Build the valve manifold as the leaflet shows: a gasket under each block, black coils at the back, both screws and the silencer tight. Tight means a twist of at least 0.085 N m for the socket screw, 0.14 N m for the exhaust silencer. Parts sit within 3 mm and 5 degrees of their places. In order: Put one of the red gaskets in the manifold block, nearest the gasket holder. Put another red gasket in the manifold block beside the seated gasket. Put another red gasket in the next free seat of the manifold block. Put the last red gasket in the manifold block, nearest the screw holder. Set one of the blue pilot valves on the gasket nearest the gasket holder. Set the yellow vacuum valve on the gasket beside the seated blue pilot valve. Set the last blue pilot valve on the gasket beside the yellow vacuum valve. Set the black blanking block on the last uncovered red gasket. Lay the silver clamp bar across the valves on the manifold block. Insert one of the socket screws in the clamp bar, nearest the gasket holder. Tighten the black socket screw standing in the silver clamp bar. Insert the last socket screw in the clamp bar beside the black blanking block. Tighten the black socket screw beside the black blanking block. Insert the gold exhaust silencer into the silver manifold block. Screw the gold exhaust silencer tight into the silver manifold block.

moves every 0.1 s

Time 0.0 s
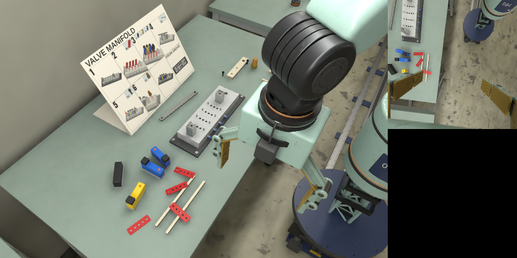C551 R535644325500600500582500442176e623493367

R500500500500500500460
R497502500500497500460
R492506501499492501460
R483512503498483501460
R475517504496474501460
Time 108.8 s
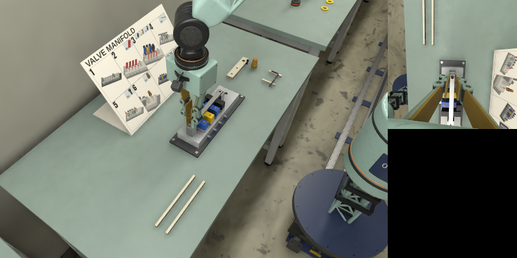C551 R499684407500600500420500560017e582515403

R500500500500458500500
R500500500500458500500
R499500500500458500500
R500500500500458500500
R500500500500458500500
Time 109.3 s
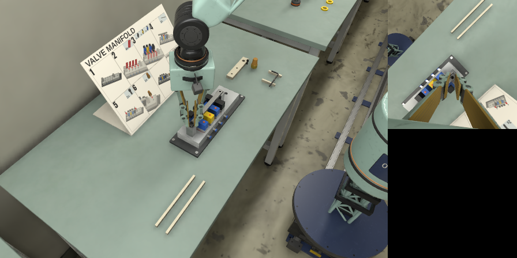C551 R499684407500600500401500487017e582515404

R500500500500458500500
R500500500500459500500
R500500500500459500500
R500500500500458500500
R500500500501458500500
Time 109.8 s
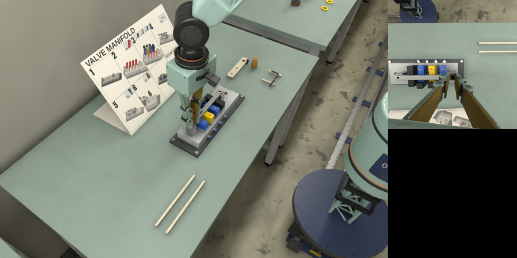C551 R499684407500600500431499428017e582515404

R500500500501458500500
R500500500500459500500
R500500500500458499500
R500500500500458500500
R500500499500459500500
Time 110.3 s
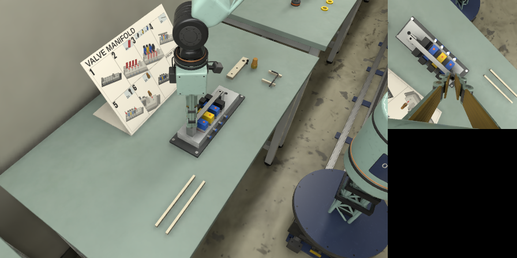C551 R499684407500600500509500400017e582516404

R500500501500459500500
R500500500500458500500
R500500500500458500500
R500500500500458500500
R500500500500459500500
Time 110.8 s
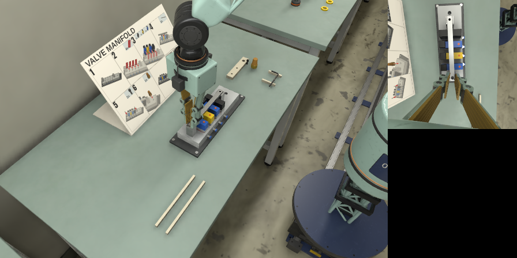C551 R499684407500600500575500434017e582516404

R500500500500459500500
R500500500500458500500
R500500500500458500500
R500500500500458500500
R500499500500459500500
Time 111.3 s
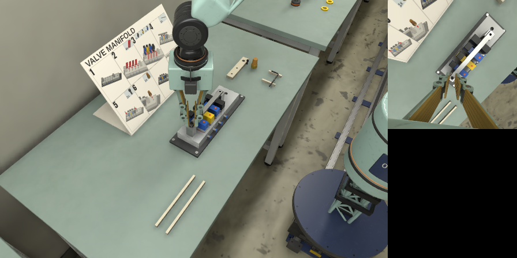C551 R499684407500600500600500504017e582516404

R500500500500458500500
R500501500500459500500
R500500500500467500500
R500500500500478500483
R500500500500489500500
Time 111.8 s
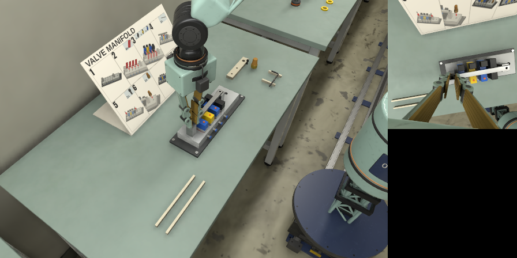C551 R499684407500600500580500560017e582516404

hold
hold
hold
hold
hold
hold
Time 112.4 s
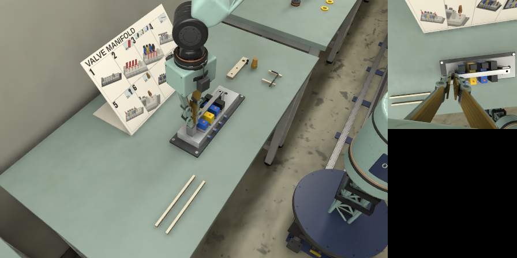C551 R499684407500600500576500565008e582516404

R501500500500517500500
R501500500500534500500
R501500500500542500500
R501500500500542499500
R501500500500542499500
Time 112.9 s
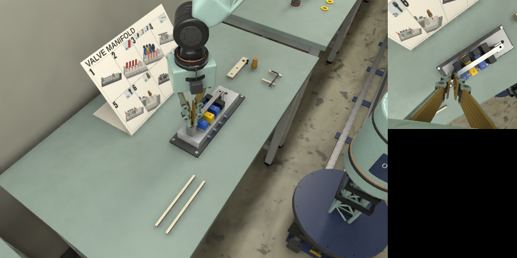C551 R499684407500600500599500516008e582515404

R500500500500542500500
R500500500500542500500
R500500500500542500500
R500500500500542500500
R500500500500542500500
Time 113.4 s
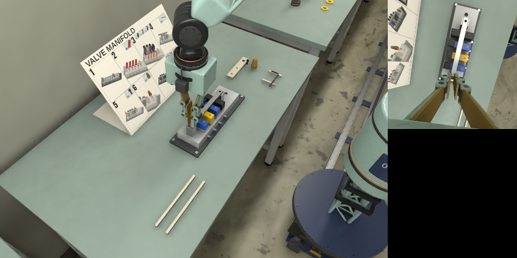C551 R499684407500600500586500450008e582516403

R500500500500542500500
R500500500499542500500
R500501500500542500500
R500501501500541500500
R500501501500541500500
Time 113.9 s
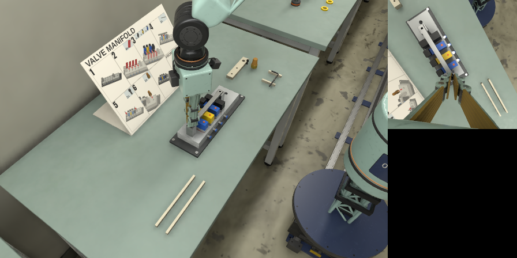C551 R499684407500600500520500402008e582516403

R500501501500542500500
R500501500500542500500
R500501501500542500500
R500501501500542500500
R500501501500542500500
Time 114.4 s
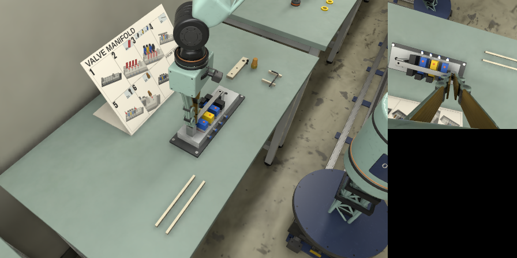C551 R499684407500600500447500415008e582515404

R500501501500542500500
R500501501500541500500
R500501501500541500500
R500501501500542500500
R500501501500542500500
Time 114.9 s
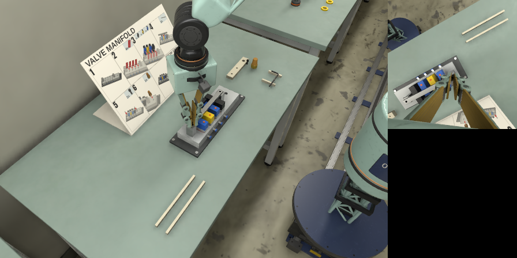C551 R499684406500600500403500476008e582515404

R500501501500542500500
R500501501500541499500
R500501502500542500500
R501501502500542500500
R501501501501542500500
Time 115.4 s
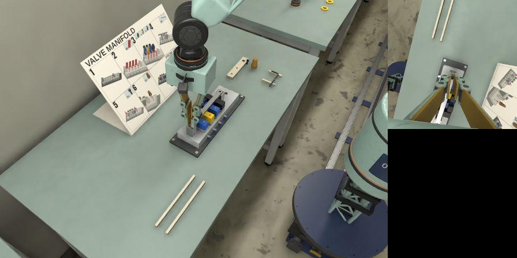C551 R499684407500600499413500550008e582515404

R501501501501541499500
R501501501500542499500
R501501501500542500500
R501501501500536500500
R501501501501526500500
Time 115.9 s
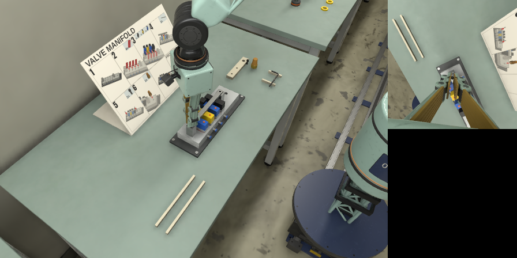C551 R499684407500600500469500595008e582516404

R501501501500515500510
R501501501500506500509
hold
hold
R500500500500492500500
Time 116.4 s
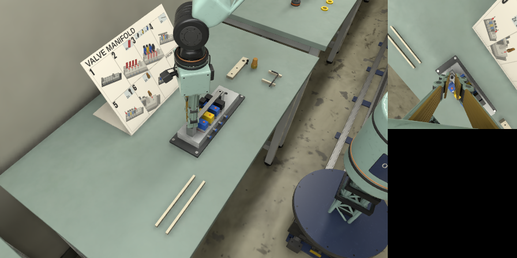C551 R499684407500600500483500598017e582516404

R500500500500476500500
R500500500500463500500
R500500500500458500500
R500500500500458500500
R500500500500458500500
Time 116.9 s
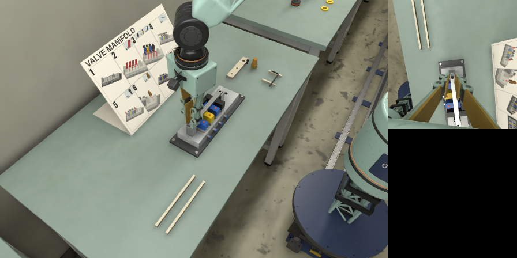C551 R499684407500600500430500571017e582516404

R500500500500458500500
R500500500500459500500
R500500500500459500500
R500500500500458500500
R500500500500458500500
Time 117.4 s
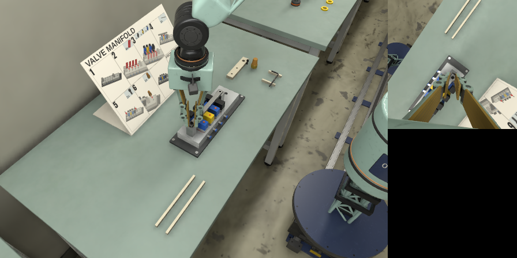C551 R499684407500600500400500503017e582516404

R500500500500458500500
R500500500500458500500
R500500500500458500500
R500500500500458500500
R500500500500459500500
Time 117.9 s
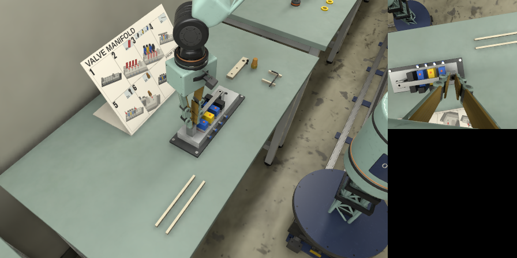C551 R499684407500600500426500433017e582516404

R500500500500458500500
R500500500500458500500
R500500500500459500500
R500500500500459500500
R500500500500458500500
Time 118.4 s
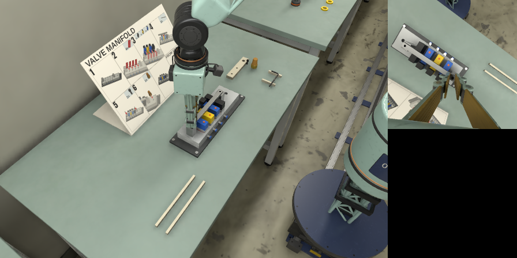C551 R499684407500600500493500400017e582516404

R500500500500458500500
R500500500500458500500
R500500500500459500500
R500500500500458500500
R500500500500458500500
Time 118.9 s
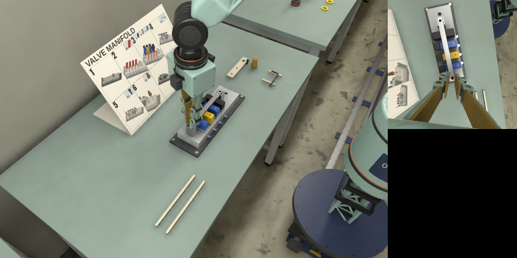C551 R499684407500600500564500423017e582516404

R500500500500458501500
R500500500500459501500
R500500500500459500500
R499500500500458500500
R500501500500458500500
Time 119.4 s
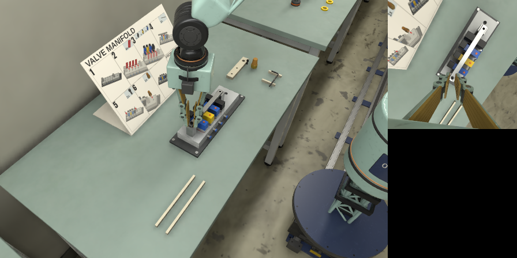C551 R499684407500600500599500488017e582516404

R501500500500458500500
R500500500500458500500
R500500500500459500500
R500500500500467500500
R500500500500478500483
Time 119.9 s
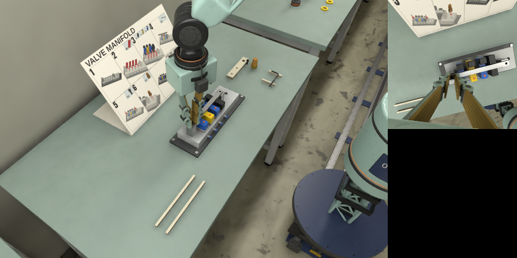C551 R499684407500600500582500557017e582516404

R500500500500489500500
hold
hold
hold
hold
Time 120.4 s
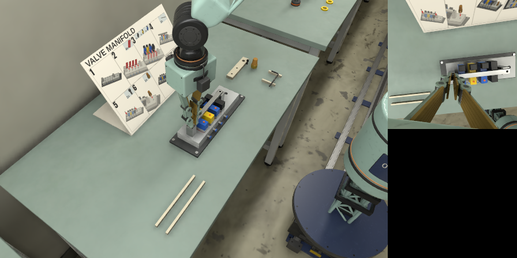C551 R499684407500600500576500565008e582516404

R500501501500517500500
R500501501500534500500
R500501501500542500500
R500501501500543500500
R500501501500543500500
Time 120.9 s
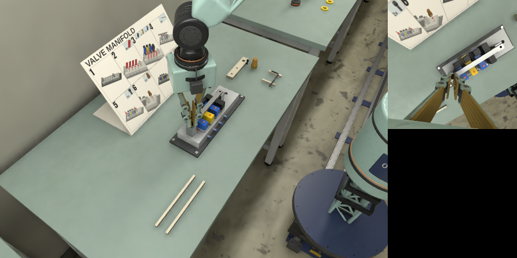C551 R499684407500600500599500516008e582516404

R500501501500542500500
R500501501500542500500
R500501501500542499500
R500501501500543499500
R500501501500543500500
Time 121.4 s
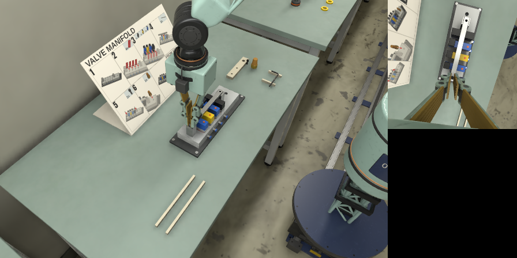C551 R499684407500600499583499444008e582516404

R500501501501543500500
R500501501501542500500
R500501501500542499500
R500501501500542500500
R500501501500543500500
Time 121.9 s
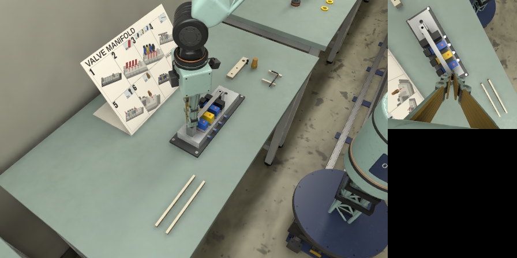C551 R499684407500600500521500402008e582516404

R500501501500543500500
R500501501500542500500
R500501501500542500500
R500501501500543500500
R500501501500543500500
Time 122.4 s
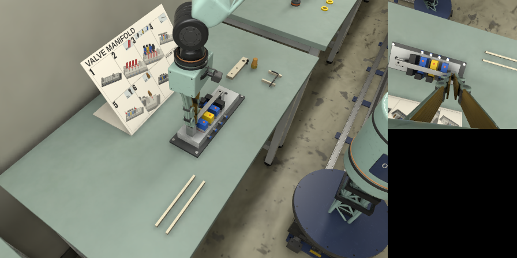C551 R499684407500600500447500415008e582516404

R500501501500542500500
R500501501500542500500
R500501501500543500500
R500501501500543500500
R500501501500543500500
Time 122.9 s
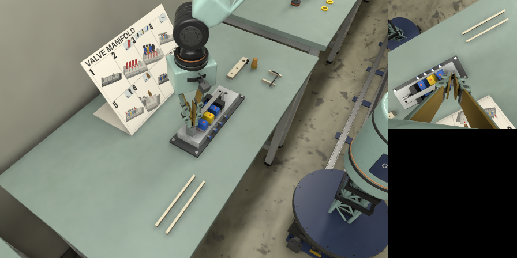C551 R499684407500600500405500468008e582516404

R500501501500542500500
R500501501500542499500
R500501501500543499500
R500501501500543500500
R501502501500543501500
